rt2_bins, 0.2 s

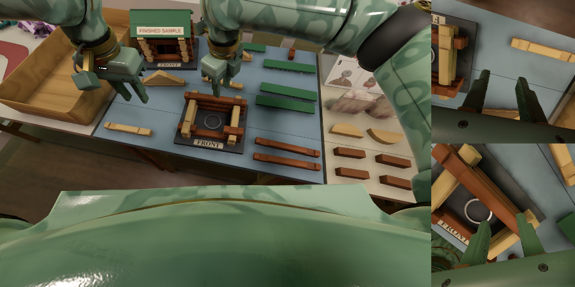R 463 -27 968, 0 -1 -100, 76 -65 0, 36. L 401 200 1014, -1 0 -100, 18 98 0, 37. Base. Camera 134 -1 1325, 39 -1 -92, -3 -100 0

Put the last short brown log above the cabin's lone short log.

0 128 128 128 128 128 128 172 128 128 128 128 128 128 170 130 126 133
